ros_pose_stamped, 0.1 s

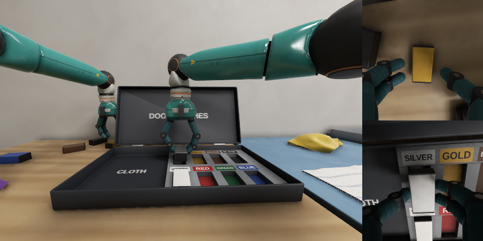R 546 63 58, 0 0 -100, 18 -98 0, 32, tips 0 -24 145, 12 24 146, -12 24 146. L 675 387 54, 11 0 -99, -1 -100 0, 51, tips 0 35 146, 12 -34 147, -12 -33 147. Base. Camera 192 12 191, 98 14 -14, 14 -99 0
right_pose: {position: {x: 0.5463, y: 0.0626, z: 0.0581}, orientation: {x: 0.996, y: 0.089, z: -0.002, w: 0.000}}
right_gripper: {position: 0.0316}
right_thumb: {thumb_x: 0.0000, thumb_y: -0.0244, thumb_z: 0.1453}
right_index: {index_x: 0.0115, index_y: 0.0243, index_z: 0.1462}
right_middle: {middle_x: -0.0115, middle_y: 0.0241, middle_z: 0.1465}
left_pose: {position: {x: 0.6746, y: 0.3871, z: 0.0541}, orientation: {x: -0.999, y: 0.007, z: -0.054, w: 0.002}}
left_gripper: {position: 0.0512}
left_thumb: {thumb_x: 0.0000, thumb_y: 0.0347, thumb_z: 0.1459}
left_index: {index_x: 0.0115, index_y: -0.0338, index_z: 0.1468}
left_middle: {middle_x: -0.0115, middle_y: -0.0334, middle_z: 0.1465}
base: {forward: 0.0000, left: 0.0000, turn_left: 0.000}

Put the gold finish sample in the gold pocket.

right_pose: {position: {x: 0.5463, y: 0.0664, z: 0.0562}, orientation: {x: 0.995, y: 0.096, z: -0.001, w: 0.000}}
right_gripper: {position: 0.0162}
right_thumb: {thumb_x: 0.0000, thumb_y: -0.0155, thumb_z: 0.1426}
right_index: {index_x: 0.0115, index_y: 0.0170, index_z: 0.1443}
right_middle: {middle_x: -0.0115, middle_y: 0.0173, middle_z: 0.1446}
left_pose: {position: {x: 0.6752, y: 0.3874, z: 0.0318}, orientation: {x: -0.998, y: 0.011, z: -0.055, w: 0.001}}
left_gripper: {position: 0.0445}
left_thumb: {thumb_x: 0.0000, thumb_y: 0.0300, thumb_z: 0.1458}
left_index: {index_x: 0.0115, index_y: -0.0297, index_z: 0.1468}
left_middle: {middle_x: -0.0115, middle_y: -0.0294, middle_z: 0.1465}
base: {forward: 0.0000, left: -0.0001, turn_left: 0.000}
